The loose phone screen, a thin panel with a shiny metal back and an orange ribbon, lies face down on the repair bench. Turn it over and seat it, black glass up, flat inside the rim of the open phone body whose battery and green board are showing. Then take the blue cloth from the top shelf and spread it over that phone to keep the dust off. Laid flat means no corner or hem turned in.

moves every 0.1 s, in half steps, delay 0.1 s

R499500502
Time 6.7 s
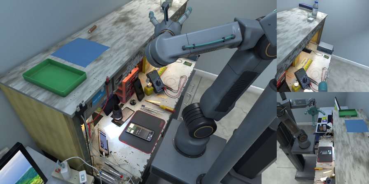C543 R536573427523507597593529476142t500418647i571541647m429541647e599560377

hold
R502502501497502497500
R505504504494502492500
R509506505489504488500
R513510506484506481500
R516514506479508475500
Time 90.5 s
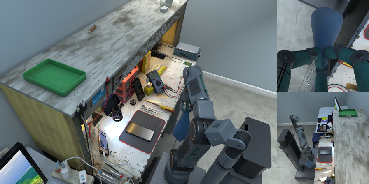C543 R581700427510599493418512557000t500492644i507505642m495500642e572646354

R442512506490482481500
R421518510485474474500
R407522511483470470500
R399524511482468469500
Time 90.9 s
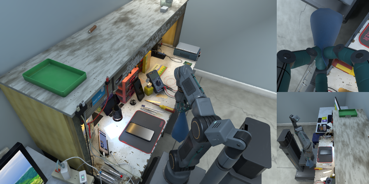C543 R574701428519598490415522549000t500492644i507504642m495500642e575646358

R396524509482468469500
R404524503489472473500
R416526492498478475500
R434524476513488482500
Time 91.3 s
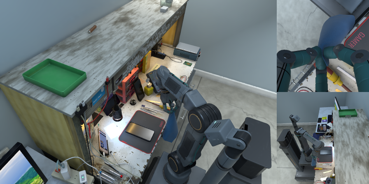C543 R559705429538592486414540531000t500492644i507504642m495500642e574644370

R450522463526496488500
R465520452538504493500
R474520447545508496500
R478522442549512497500
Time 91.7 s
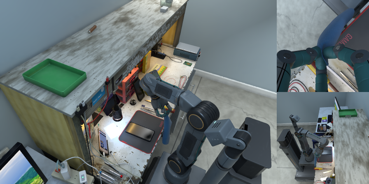C543 R550708425547588497417545532000t500492644i507504642m495500642e574644371

R481522442551512499500
R481522442551512499500
R479522441550514500500
R478520439548516502500
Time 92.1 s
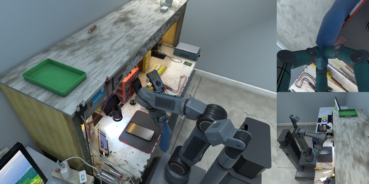C543 R547712417549585518420536547000t500492644i507504642m495500642e583645367

R475518440544520503500
R469514437539524507500
R463510435532530511500
R456506431526536516500
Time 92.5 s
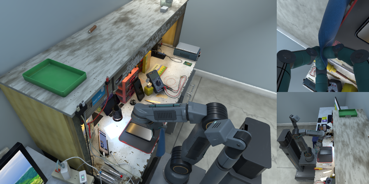C543 R543714408551579534424522562000t500492644i507503642m495500642e585645370

R452502430520540520500
R450500429518542523500
R449500431518544523500
R450500429518544523500
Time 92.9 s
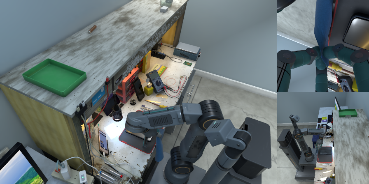C543 R536715398550579535437506577000t500492644i507503642m495500642e580645373

R450500432516544521500
R453500434514540520500
R458500441513536519500
R468500454511528515500
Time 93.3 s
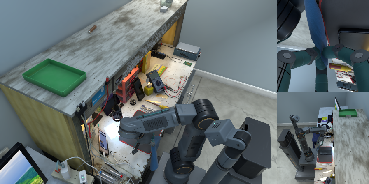C543 R528715387548582531456492589000t500492644i507503642m495500642e574644373

R477500468507520511500
hold
R494500492502506504500
hold
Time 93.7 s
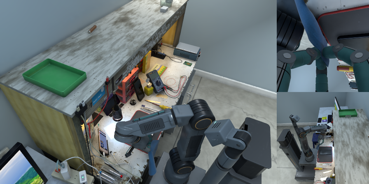C543 R524715381547583529468485593000t500492644i507503642m495500642e570644373

hold
hold
hold
hold
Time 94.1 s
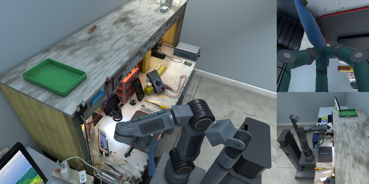C543 R523715380546584529470484594000t500492644i507503642m495500642e570644373

hold
hold
hold
R502502501497500497500
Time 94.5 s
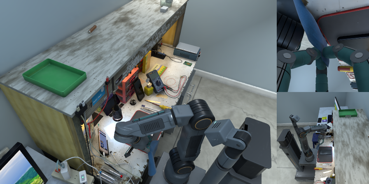C543 R523715380546584529470484594000t500492644i507503642m495500642e570644373

R502506501495500493500
R503514500490502484500
R506520500487504476500
R508528496483506467500
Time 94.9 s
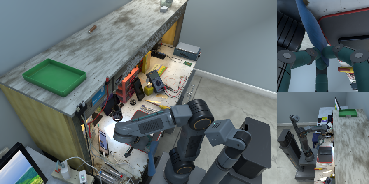C543 R524716380549583527469487594000t500492644i507503642m495500642e569644373

R511534496480508462500
R511538496477508459500
R513540498476508457500
R513538498475508458500
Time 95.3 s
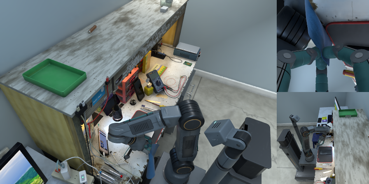C543 R525720379562576519471500596000t500492644i507503642m495500642e558645372

R513536498477508459500
R508530499480506468500
R506522502486506480500
R498508509490506497500
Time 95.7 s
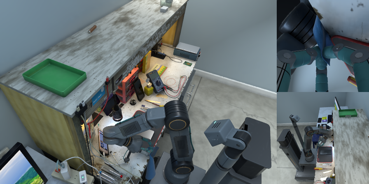C543 R528726378579561506478519596000t500492644i507503642m495500642e546648374

R493496515493506515500
R486486520494508529500
R484480526496510539500
R481476529497510544500
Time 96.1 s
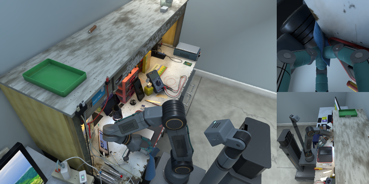C543 R527727379579561501480524595000t500492644i507503642m495500642e546648375

R480474530498512546500
R477474530497512547500
R478474529498512546500
R480476527499510544500
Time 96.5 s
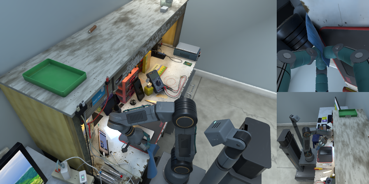C543 R523724384561579495481521596000t500492644i507503642m495500642e557645376

R484478526499508541500
R488484521500506531500
R491488514499504523500
R494494508
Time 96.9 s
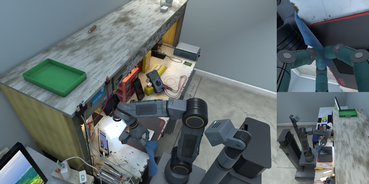C543 R520721388542590492482517597000t500492644i507503642m495500642e567644374

hold
hold
hold
hold
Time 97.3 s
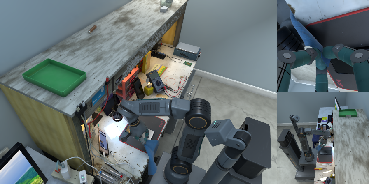C543 R519721389537592491482517597000t500492644i507503642m495500642e569644374

hold
hold
hold
hold
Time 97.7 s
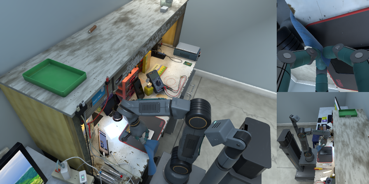C543 R519721389537592491482516597000t500492644i507503642m495500642e570644374

R502498504
R507498511498500499500
R516498521498500496500
R532498543499498489500
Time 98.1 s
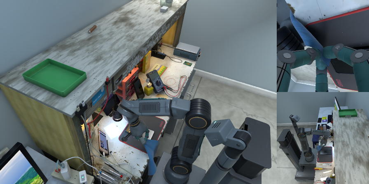C543 R519721389537592491481517597000t500492644i507503642m495500642e570644374

R547498566499496483500
R563496590498496477500
R573496606499494473500
R581496615499494470500
